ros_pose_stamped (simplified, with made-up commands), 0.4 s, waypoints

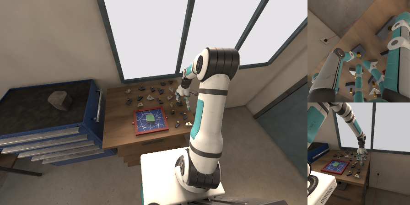R 581 -144 73, 0 0 -100, 11 99 0, 24, tips 0 -23 145, 112 -36 130, 11 15 146, -11 15 146, -113 -36 129. Base. Camera 17 174 804, 61 -10 -79, -16 -99 0
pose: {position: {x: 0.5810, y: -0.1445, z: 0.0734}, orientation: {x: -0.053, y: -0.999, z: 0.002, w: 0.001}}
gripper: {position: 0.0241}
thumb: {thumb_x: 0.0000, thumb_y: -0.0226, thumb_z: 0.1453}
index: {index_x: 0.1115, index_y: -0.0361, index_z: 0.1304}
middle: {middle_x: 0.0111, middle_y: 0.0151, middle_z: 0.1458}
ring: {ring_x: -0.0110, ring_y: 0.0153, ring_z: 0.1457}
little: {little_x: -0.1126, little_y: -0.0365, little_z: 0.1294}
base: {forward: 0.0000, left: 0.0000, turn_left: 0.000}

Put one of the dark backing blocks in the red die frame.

pose: {position: {x: 0.5814, y: -0.1448, z: 0.0701}, orientation: {x: -0.055, y: -0.998, z: 0.002, w: 0.002}}
gripper: {position: 0.0018}
thumb: {thumb_x: 0.0000, thumb_y: -0.0143, thumb_z: 0.1421}
index: {index_x: 0.1102, index_y: -0.0362, index_z: 0.1312}
middle: {middle_x: 0.0069, middle_y: 0.0097, middle_z: 0.1424}
ring: {ring_x: -0.0071, ring_y: 0.0094, ring_z: 0.1422}
little: {little_x: -0.1105, little_y: -0.0362, little_z: 0.1306}
base: {forward: 0.0000, left: 0.0001, turn_left: 0.000}
